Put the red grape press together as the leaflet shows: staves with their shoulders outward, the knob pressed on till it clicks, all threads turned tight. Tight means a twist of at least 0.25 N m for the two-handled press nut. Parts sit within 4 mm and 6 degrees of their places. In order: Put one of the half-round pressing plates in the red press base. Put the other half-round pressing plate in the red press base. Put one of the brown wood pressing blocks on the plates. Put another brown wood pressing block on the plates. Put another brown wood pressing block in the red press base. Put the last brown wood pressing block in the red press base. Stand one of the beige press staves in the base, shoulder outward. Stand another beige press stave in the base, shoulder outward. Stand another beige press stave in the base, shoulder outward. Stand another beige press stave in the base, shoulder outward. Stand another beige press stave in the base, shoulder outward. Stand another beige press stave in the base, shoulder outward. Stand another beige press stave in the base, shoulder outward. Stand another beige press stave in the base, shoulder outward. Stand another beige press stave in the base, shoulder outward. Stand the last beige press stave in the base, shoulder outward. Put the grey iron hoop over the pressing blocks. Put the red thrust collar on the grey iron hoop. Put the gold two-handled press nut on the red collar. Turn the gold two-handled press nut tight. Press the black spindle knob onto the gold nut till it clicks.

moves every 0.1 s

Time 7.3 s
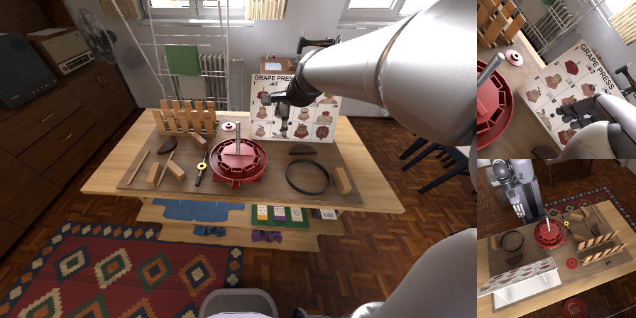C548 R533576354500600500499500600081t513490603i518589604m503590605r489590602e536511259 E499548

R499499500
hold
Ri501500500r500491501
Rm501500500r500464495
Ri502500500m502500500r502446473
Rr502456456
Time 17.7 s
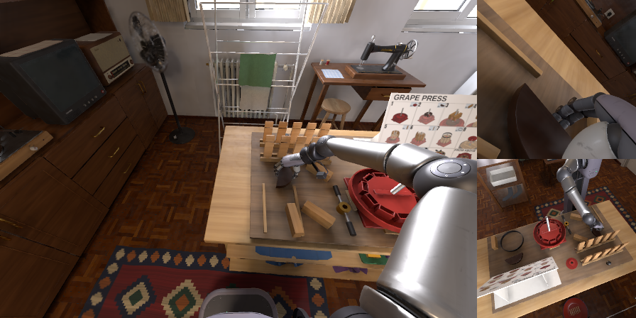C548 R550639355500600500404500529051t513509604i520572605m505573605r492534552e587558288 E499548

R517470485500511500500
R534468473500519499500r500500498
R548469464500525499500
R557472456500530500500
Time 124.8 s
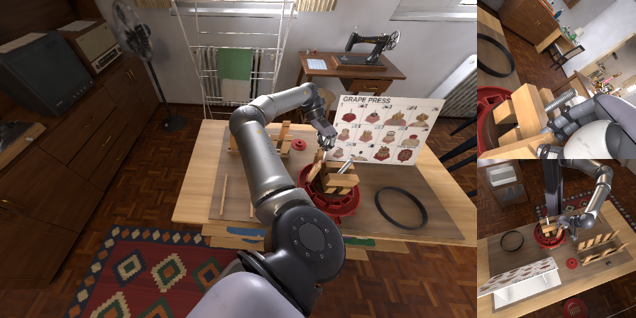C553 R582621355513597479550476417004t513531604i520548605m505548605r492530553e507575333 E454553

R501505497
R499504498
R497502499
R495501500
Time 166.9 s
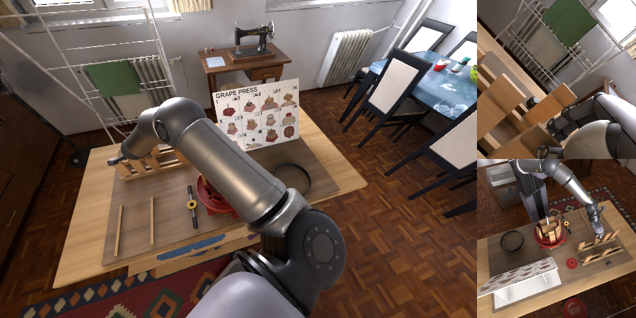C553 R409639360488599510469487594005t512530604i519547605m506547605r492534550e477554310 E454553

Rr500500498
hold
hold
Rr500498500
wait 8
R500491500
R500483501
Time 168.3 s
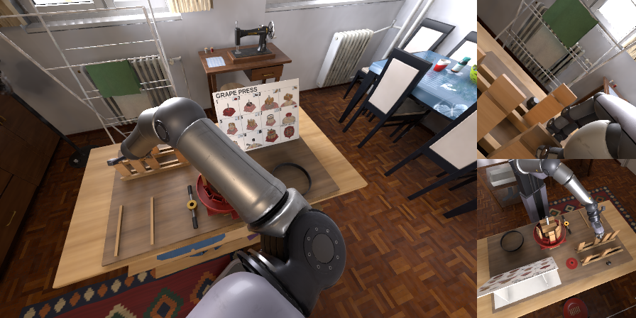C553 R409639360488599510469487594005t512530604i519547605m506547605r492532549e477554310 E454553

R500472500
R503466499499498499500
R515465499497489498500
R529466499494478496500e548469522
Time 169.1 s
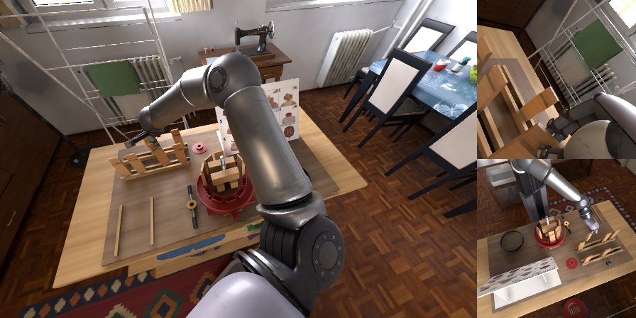C553 R425622360494600496433499574004t512530604i519547605m506547605r492532549e504541322 E454553

R563490503500452499500e601540535
R564492506502451500500
R565493509503451502500
R565494512504451503500
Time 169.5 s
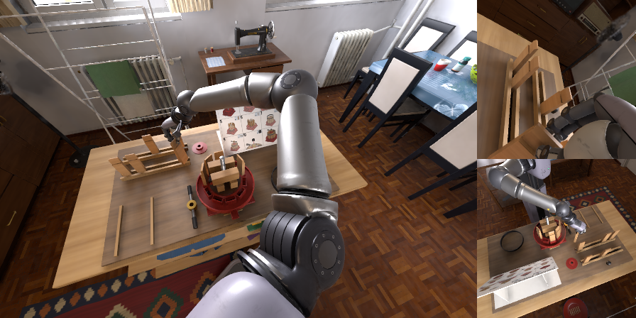C553 R444619362498600495405499531004t512530604i519547605m506547605r492532549e534554331 E454553

R565495513504451504500
R565496513504451504500
R565496513503452505500
R564497512502452506500
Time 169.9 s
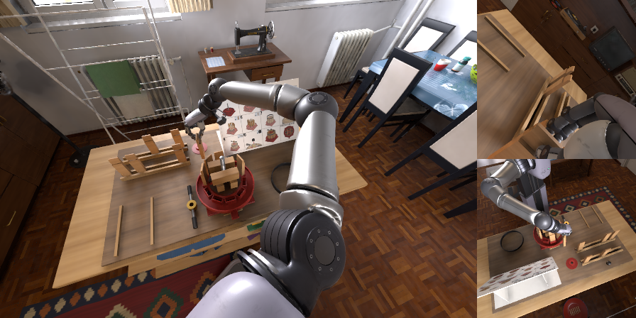C553 R465618366496600498402495479004t512530604i519547605m506547605r492532549e547565331 E454553

R563497510500452507500
R562498507499452507500
R560499500497452507500
R555500493496454507500
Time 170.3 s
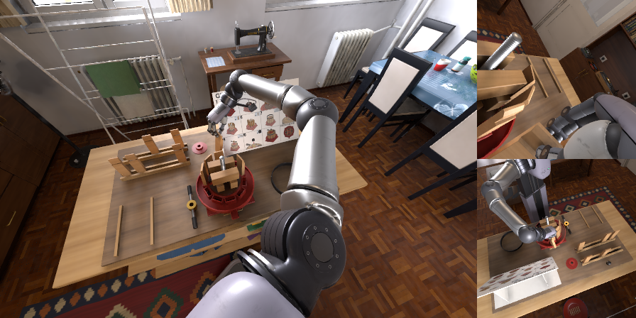C553 R484618369489599495427489433004t512530604i519547605m506547605r492532549e548568331 E454553

R546503485494458506500
R536504480493464505500
R525505480494473503500
R516505483495482502500
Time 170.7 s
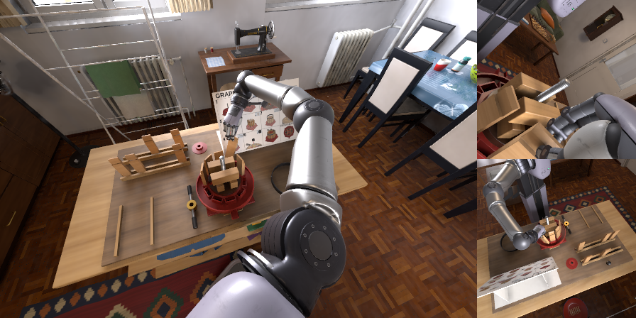C553 R497619364487598484461480410004t512530604i519547605m506547605r492532549e547570332 E454553

R508504488497490501500
R503502493498495500500
hold
R500499498
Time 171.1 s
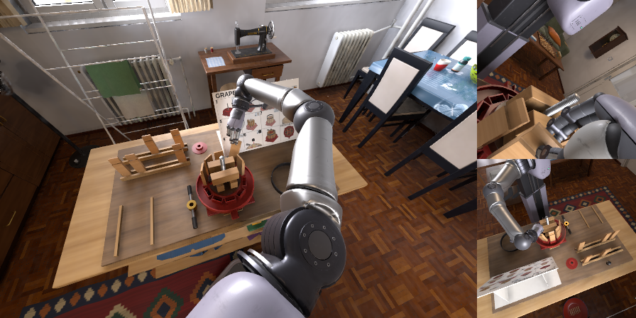C553 R499620361487597480469477408004t512530604i519547605m506547605r492532549e547570332 E454553

hold
hold
R499500498
R498501496
R497503495500500499500
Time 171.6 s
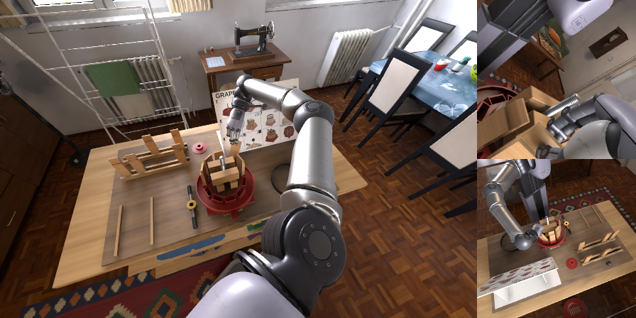C553 R499620361488597480470477408004t512530604i519547605m506547605r492532549e547570332 E454553

R497504494499500499500
R496504494
R497504495
R498504497
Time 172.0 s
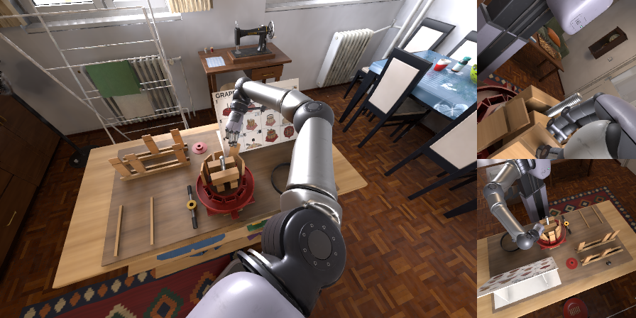C553 R498622360489597479469477408004t512530604i519547605m506547605r492532549e547570332 E454553

R500504498
R502502500
R503501501
R504500501
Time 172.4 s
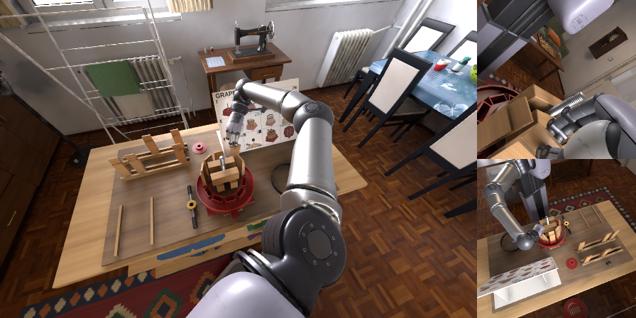C553 R499623360488597479469477408004t512530604i519547605m506547605r492532549e547571332 E454553

R503500500501500498500
R499500498502500497500
R496500496503500496500
R493500494504500495500
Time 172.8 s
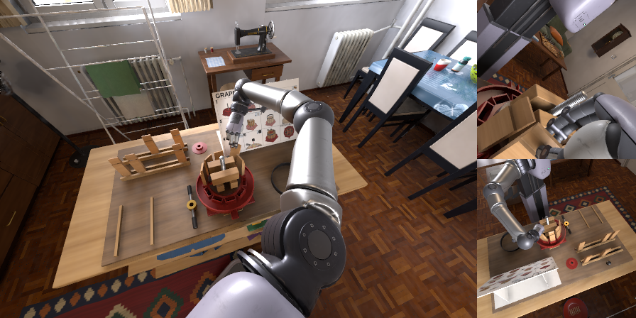C553 R499623360492598481469479407004t512530604i519547605m506547605r492532549e547571332 E454553

R493501494504499495500e501500499
R493500494504499494500e500502500
R493501494504499494500e499500500
R493501494504500495500
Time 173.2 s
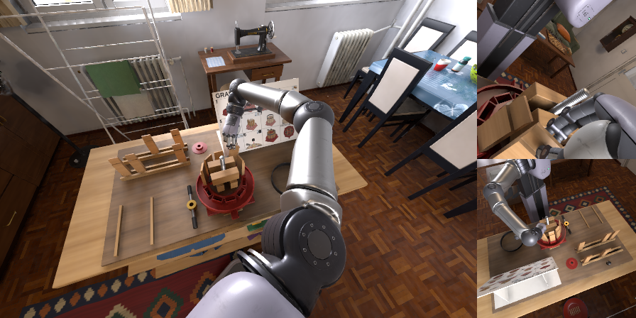C553 R497624358498599485468486406004t512530604i519547605m506547605r492532549e547570332 E454553

R493502494504500495500
R493503494503500496500
R494503495503500496500
R494503495503500496500
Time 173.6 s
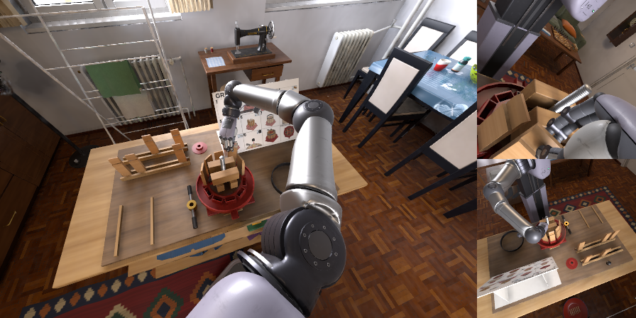C553 R495625357503599489468490406004t512530604i519547605m506547605r492532549e547570332 E454553

R494504495503500496500
R495505495
R496505496502500497500
R496506497
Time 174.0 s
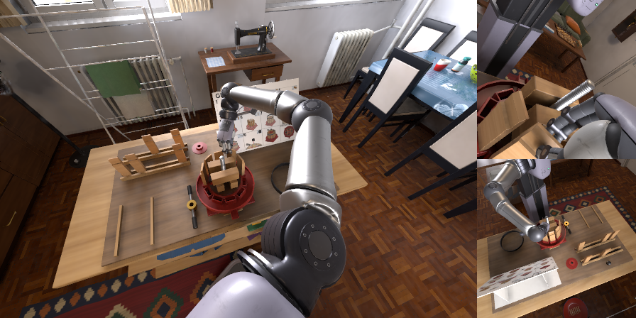C553 R494627356506599491468494406004t512530604i519547605m506547605r492532549e546570332 E454553

R496506497502500498500
R497505497
hold
hold
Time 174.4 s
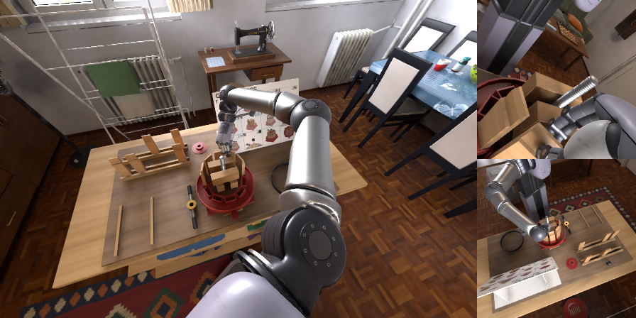C553 R493628355508599493468496405004t512530604i519547605m506547605r492532549e546570332 E454553

hold
Rt501510497i499495498m500495498
R500498499t500504499i500498499m500498499
R500497499t500499500i500501500m500501500
R500495499t500498500i500502500m500502500
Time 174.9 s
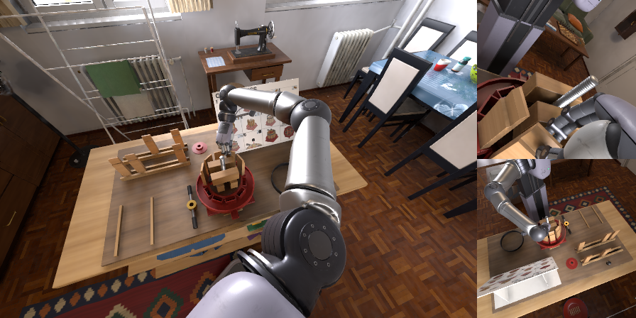C553 R493628355508599493468496406006t512529604i520547605m506547605r492532549e546570332 E454553

R500491498t500497500i500503500m500503500
R499487499500501500500t500496500i500504500m500504500
R494485502500507500500i500506500m500506500r500501503
R487484506500514500500r500501504
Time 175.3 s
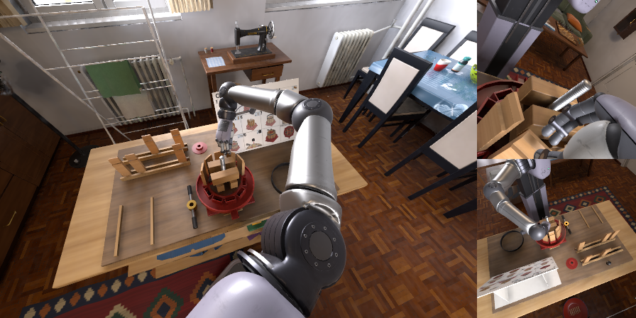C553 R493625356508599493466496406014t512525604i520552605m506552605r492532550e546569332 E454553

R477486512499525500500r500502505
R469488517499535500500m499501500
R464493520499541501500r500501502
R462497523500544501500
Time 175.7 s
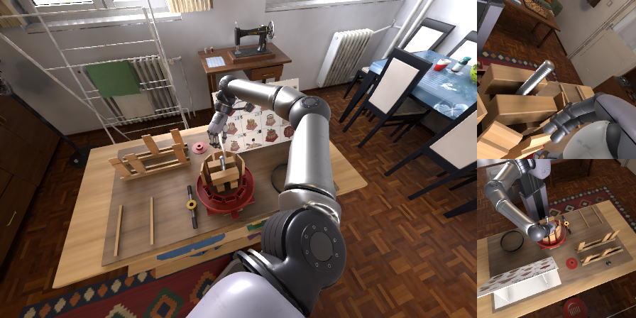C553 R484621360505599490438495422018t512524604i519555605m505555605r492534554e544568332 E454553

R461501524500545501500r500500501
R460503525500546501500
R460504525501547502500e499501501
R459505525501547502500e498502501
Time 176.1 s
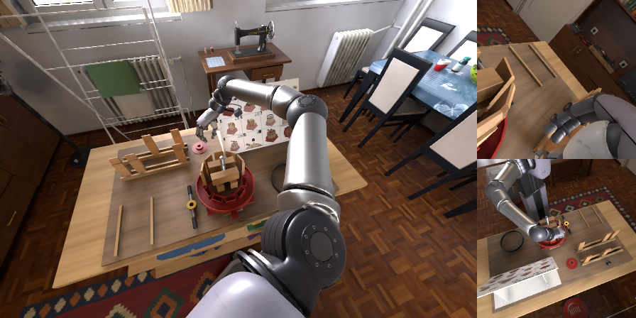C553 R471622368499599489408495462018t512524604i519555605m505555605r492534555e543567333 E454553

R459505525501546502500
R459505525501546502500
R459505525501546501500
R459506525502547501500
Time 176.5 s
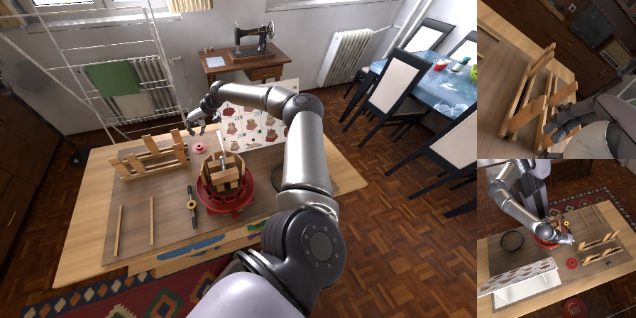C553 R460624376493599491400494505018t512524604i519555605m505555605r492534555e539566333 E454553

R458506524502546501500
R458507524502546501500
R458507524502546502500
R459508524503546502500
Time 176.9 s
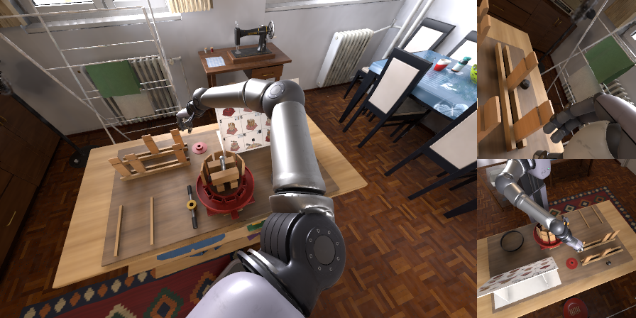C553 R445627385490599496419494559018t512524604i519555605m505555605r492534555e524557332 E454553

R461508524505545502500
R464509523506544502500
R469514518507537502500
R474519513506529503500
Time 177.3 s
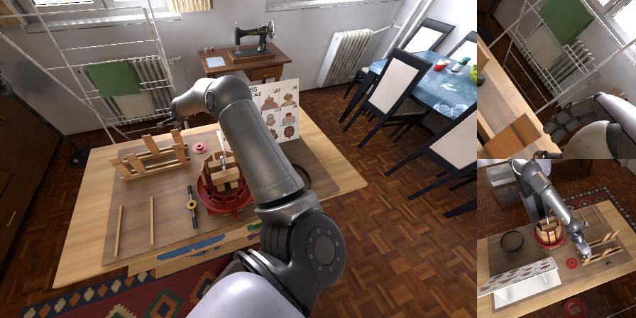C553 R434632393488599505456491589018t512524604i519555605m505555605r492534555e495553323 E454553

R483521506505517502500
R491520502503509501500
R497513499
hold
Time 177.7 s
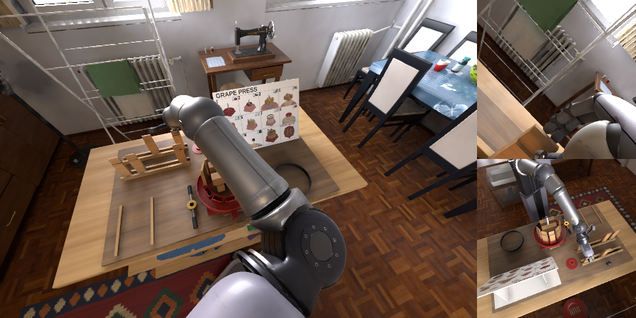C553 R430638395488599510470487594018t512524604i519555605m505555605r492534555e484560318 E454553

hold
R500500499
hold
hold
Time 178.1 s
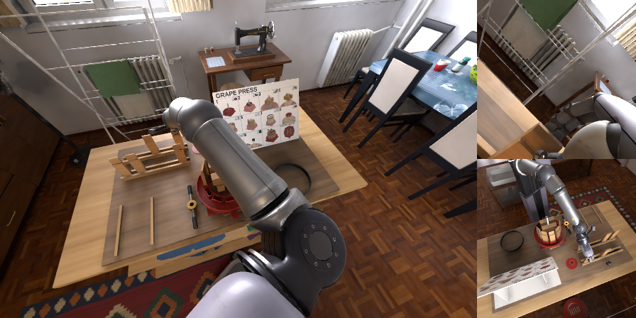C553 R430639395488599510470486594018t512524604i519555605m505555605r492534555e483561318 E454553

R500499499501500500500t501505500i500495500m500495500
R499498499502500501500
Ri500495500m500495500
R500499498t500504500i500495500m500495500
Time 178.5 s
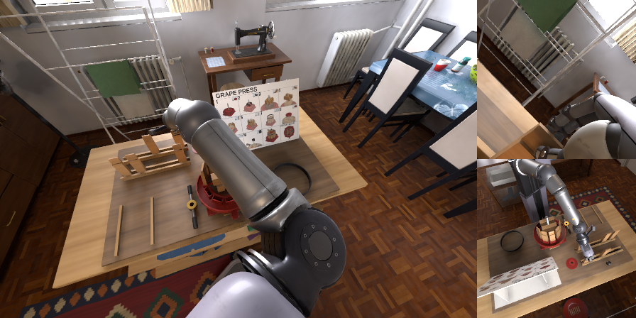C553 R429639395487598512470485594009t513528604i520550605m505550605r492534555e482561317 E454553

Rt500504500i500495500m500495500
Rt500501500i500494500m500495500
Rt500503499i500498499m500499499
R500499499t501509497i499497498m500497498r500500499
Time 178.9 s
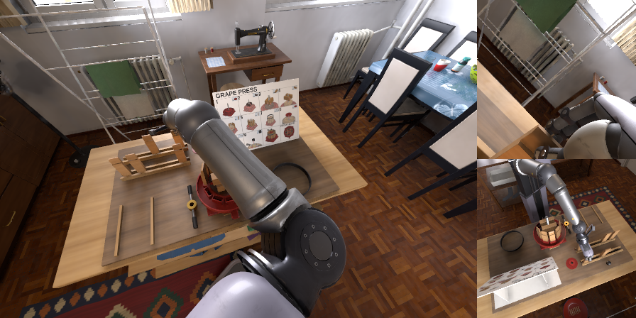C553 R430639395487598512470485594006t513528605i520547606m505547606r492534555e482560317 E454553

Rt501514495i499496497m500496497r500500497
Ri499495498m500495497
Ri498495498m499495497r500498499
Rt501513495r500498499
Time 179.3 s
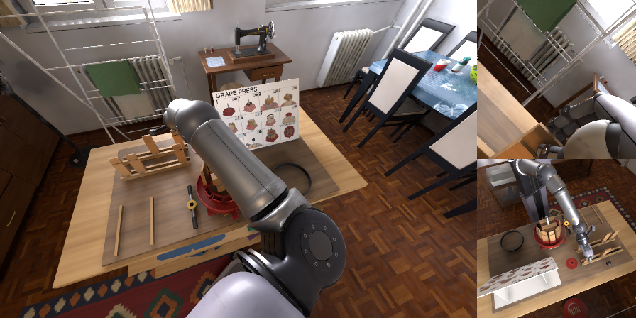C553 R430639395487598512470485594005t513530604i519548605m505547605r492533553e482560317 E454553

hold
Ri499494498r500498500
hold
hold
Rr500499501
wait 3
R500491498
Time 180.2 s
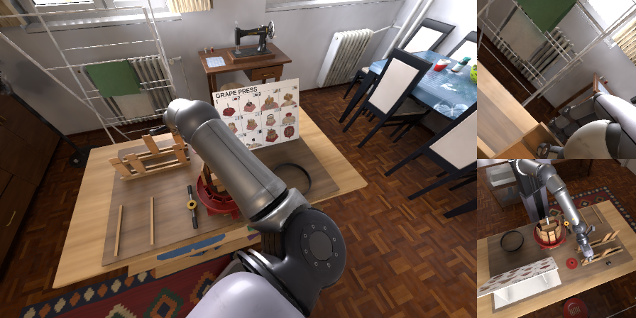C553 R430639395487598512470485594004t513531604i519548605m504548605r492530554e482560317 E454553

R500483498
R500472498
R504465498499499500500
R518463496497494499500
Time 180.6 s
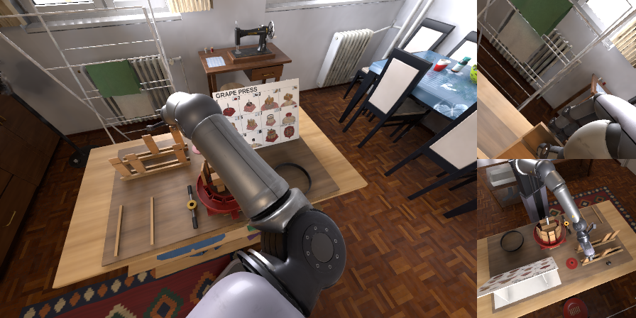C553 R430632395487598512470485594004t513531604i519549606m504548605r492530554e484556317 E454553

R536465492495487498500
R556471486494480498500
R568477480494475498500
R575483474496473499500e614479520
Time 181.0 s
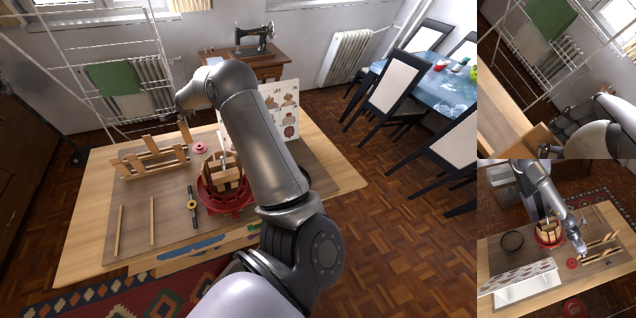C553 R445623392488599504454491588004t513531604i519549606m504548605r492530554e504542322 E454553

R577487470498472500500
R577491468499473501500
R574493468500474501500
R557496473500479501500
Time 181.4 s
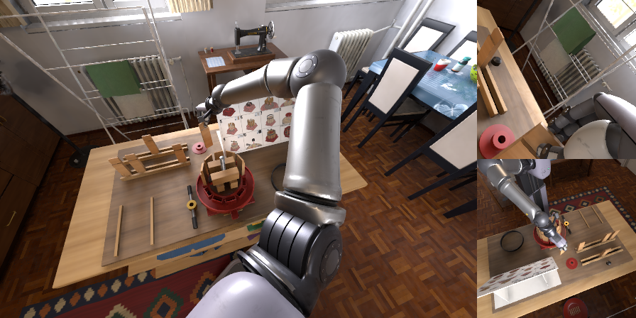C553 R467619385488599500433492574004t513531604i519549606m504548605r492530554e542543325 E454553

R539499479500485501500
R524500485500490500500
R519501489500493500500
R517500489500493500500e523513492
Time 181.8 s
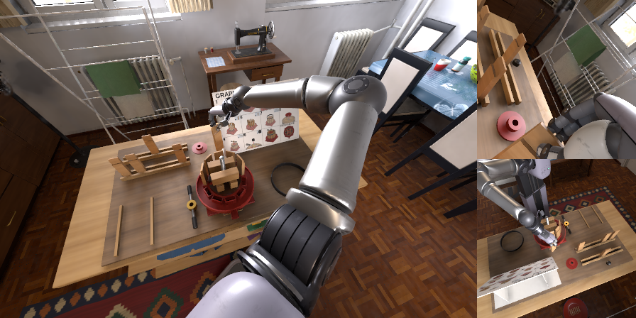C553 R480619378487599499422490561004t513531604i519549606m504548605r492530554e559551322 E454553

R517501488499492500500e508491491
R518499490499493500500e493469489
R518498492500494500500e485460488
R520497493501495500500e483461487
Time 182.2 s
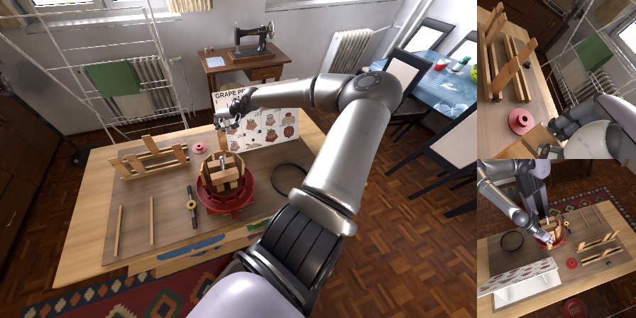C553 R486619375487599496417491555004t513531604i519549606m504548605r492530554e560546318 E454553

R522497492501494501500e483465487
R523498491501494501500e482469488
R523498491501493501500e484474489
R522497490501493501500e486479490
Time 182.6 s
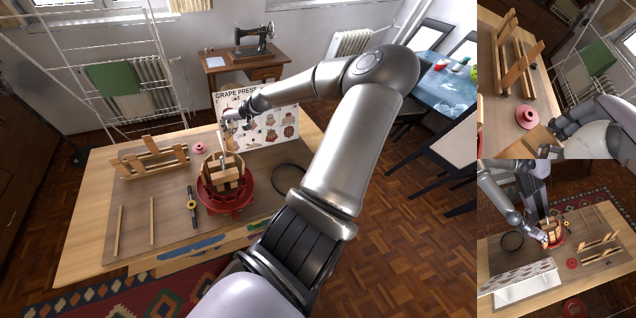C553 R493619372486599496413490549004t513531604i519549606m504548605r492530554e555535315 E454553

R522497490501492501500e489483491
R525497488501491502500e490485491
R537498478501486503500e489483489
R550498466500481504500e489482488
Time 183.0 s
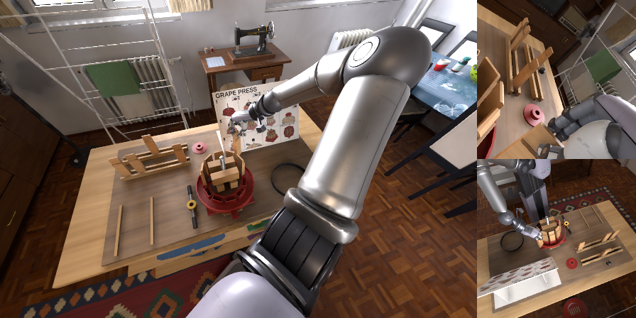C553 R502618368485599496409488540004t513531604i519549606m504548605r492530554e552530311 E454553

R553498452499476507500e490484489
R547499442498474511500e489489493
R528501441497475514500e487495500
R509503446496479514500e486500506
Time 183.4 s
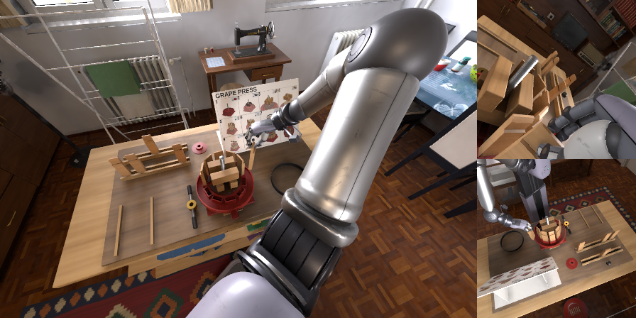C553 R517618352477597490403479515004t513531604i519549606m504548605r492530554e548525308 E454553

R495505459496484512500e488503509
R490505472497489509500e491504509
R491504485e494504507
R495502493
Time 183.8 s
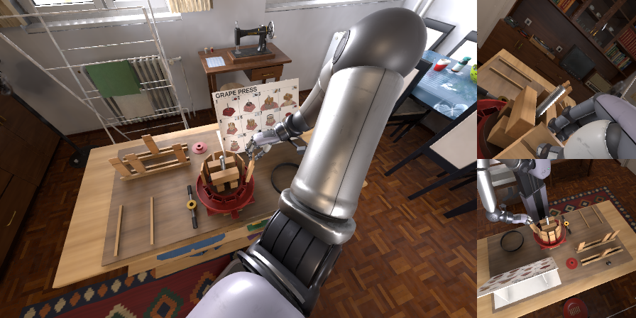C553 R515620341468593483405468502004t513531604i519549606m504548605r492530554e545526311 E454553

hold
hold
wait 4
R498500500
hold
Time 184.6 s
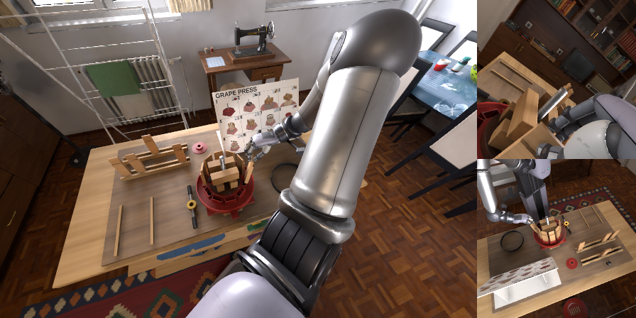C553 R515620341468593482405467501004t513531604i519549606m504548605r492530554e545526311 E454553

hold
hold
hold
R499501499
R498502499500499502500
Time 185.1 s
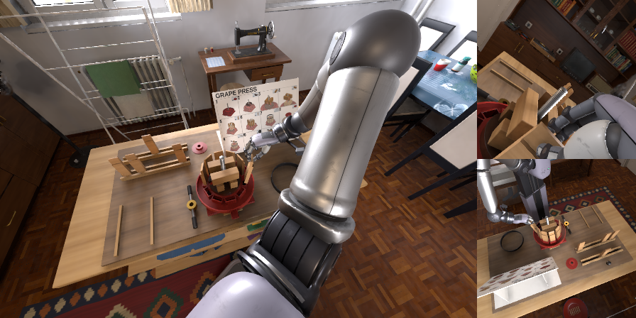C553 R514620341468593482405467501004t513531604i519549606m504548605r492530554e545526311 E454553

R496504498500498503500e500506507
R495505498500497504500e500508509
R496506498499497503500e498508509
R497506499e496507508
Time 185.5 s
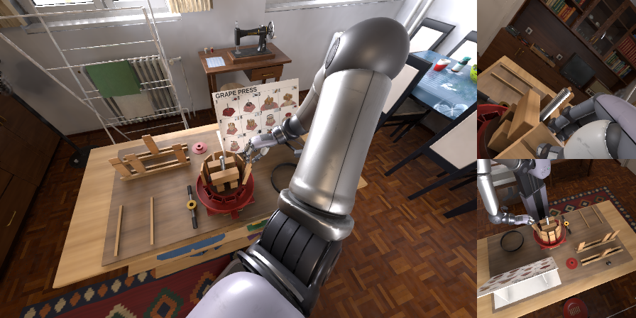C553 R513622341465592481407464499004t513531604i519549606m504548605r492530554e545529313 E454553

R499504500e493505507
R500503501e491503506
R502501502e490503506
R503501502e490503505
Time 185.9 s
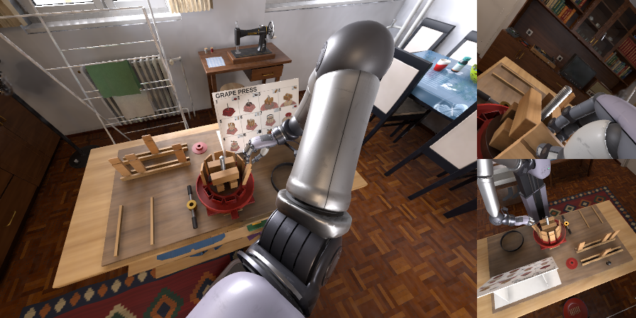C553 R513623341465591480407463498004t513531604i519549606m504548605r492530554e542530315 E454553

R502500502501500499500e490501504
R498500500502500498500
R495500498502500496500
R492500496503500494500
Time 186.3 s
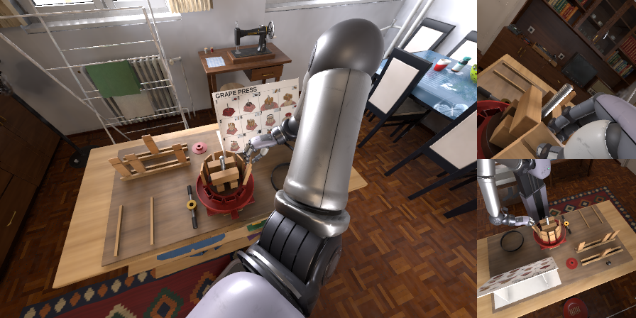C553 R513624341467593481406466498004t513531604i519549606m504548605r492530554e539530316 E454553

R492500496503501493500
R492500496503501493500
R492501496503501494500
R493502495502500495500
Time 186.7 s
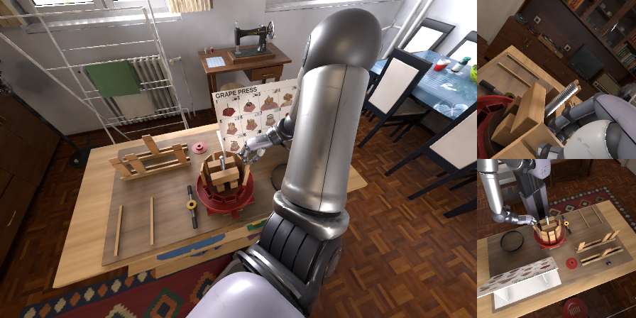C553 R511624341473595484404472498004t513531604i519549606m504548605r492530554e536527314 E454553

R493502495502500495500
R493503496502500495500
R493503496502500495500
R494504496502500496500
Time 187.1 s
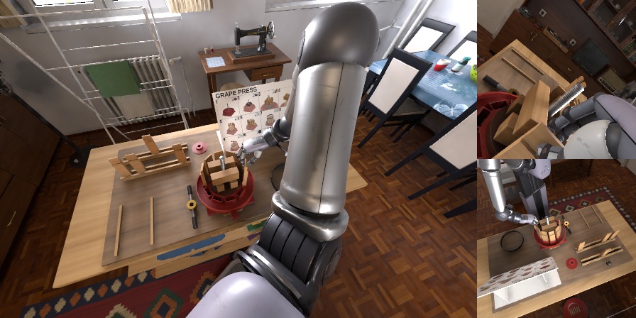C553 R509626339479597487402478497004t513531604i519549606m504548605r492530554e533525313 E454553

R495505497502500497500
R495506498
R496506498501500498500
R496506497501500498500
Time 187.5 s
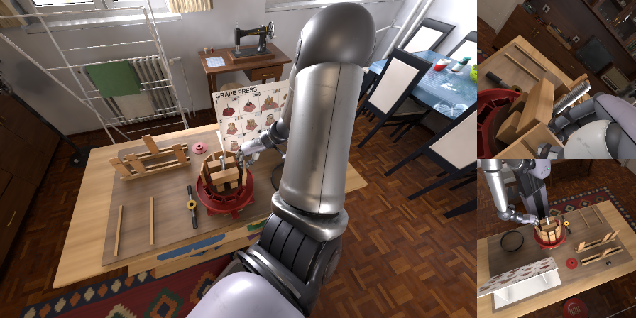C553 R508628339481597488402481497004t513531604i519549606m504548605r492530554e532525313 E454553

R497505497
hold
hold
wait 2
Rt500506498i500497499m500497499
